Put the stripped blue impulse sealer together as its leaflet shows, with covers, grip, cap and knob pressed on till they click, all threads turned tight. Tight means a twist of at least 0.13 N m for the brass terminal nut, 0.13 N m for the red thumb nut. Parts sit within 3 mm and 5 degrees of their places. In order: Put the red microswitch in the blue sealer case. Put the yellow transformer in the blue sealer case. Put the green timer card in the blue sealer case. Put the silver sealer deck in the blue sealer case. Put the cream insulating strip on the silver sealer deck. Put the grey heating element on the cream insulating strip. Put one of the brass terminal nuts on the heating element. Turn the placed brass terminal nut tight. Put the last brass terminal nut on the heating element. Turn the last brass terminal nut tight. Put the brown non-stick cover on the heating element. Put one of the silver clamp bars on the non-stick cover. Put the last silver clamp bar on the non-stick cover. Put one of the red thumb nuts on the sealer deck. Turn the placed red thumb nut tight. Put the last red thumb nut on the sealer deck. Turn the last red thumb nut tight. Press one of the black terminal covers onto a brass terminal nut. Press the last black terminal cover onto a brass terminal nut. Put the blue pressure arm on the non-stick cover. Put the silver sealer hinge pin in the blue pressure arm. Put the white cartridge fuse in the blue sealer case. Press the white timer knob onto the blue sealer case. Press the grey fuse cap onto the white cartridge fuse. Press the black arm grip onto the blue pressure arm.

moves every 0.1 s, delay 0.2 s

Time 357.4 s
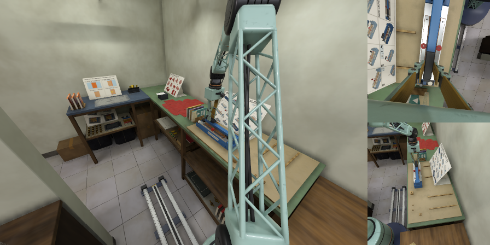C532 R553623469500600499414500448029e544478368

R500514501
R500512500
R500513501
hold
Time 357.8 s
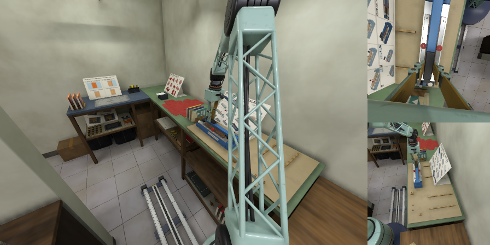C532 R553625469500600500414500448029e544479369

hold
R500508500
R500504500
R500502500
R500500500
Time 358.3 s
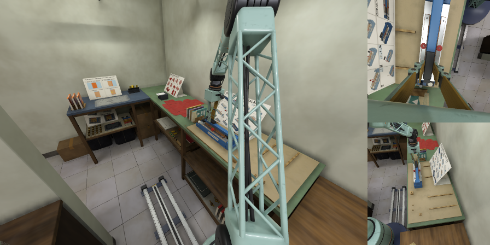C532 R553625469500600499414500448029e544479369

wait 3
R500499500
R500497500501500501500
R500496500
R500495500502500501500
R500496500
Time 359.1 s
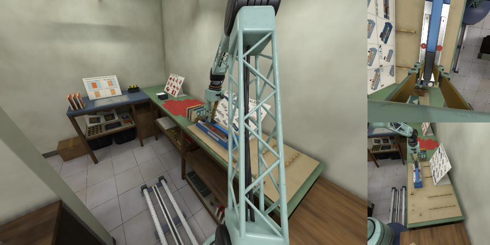C532 R553624468500600500414500448029e544478368

hold
hold
R500499500
hold
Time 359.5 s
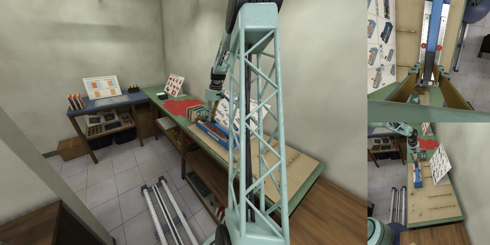C532 R553623468499600501414500448029e545477367

hold
hold
R500500500
R499501500499500499500
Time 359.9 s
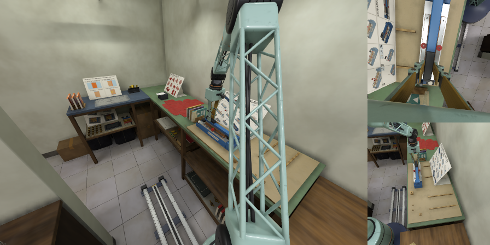C532 R553623468499600501414500448029e545477367

R499502500498500499500
R499502500498500499500
R500502500
R499502500
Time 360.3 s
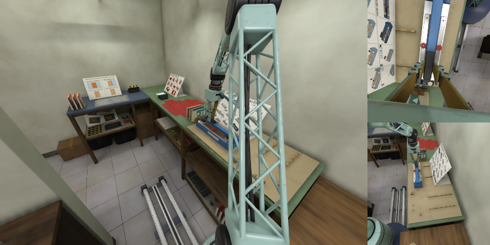C532 R553624468500600500415500448029e544478368

hold
hold
hold
R500500500500500500510
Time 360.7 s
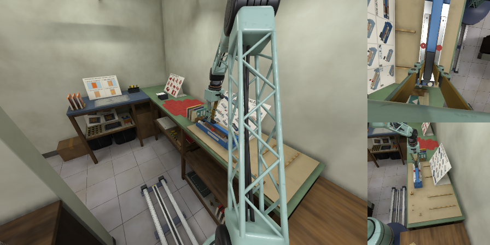C532 R553625469500600499415500448029e544478369

R500500500500500500507
hold
hold
hold
hold
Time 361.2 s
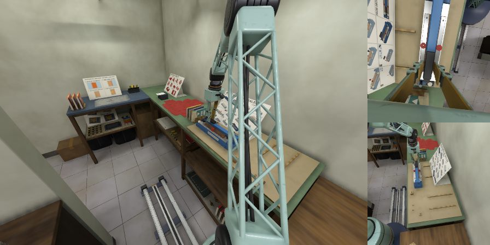C532 R553625469500600499415500448036e544478369

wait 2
R500491499
R500479499
R498464498
R496455498500500500534
R492449495
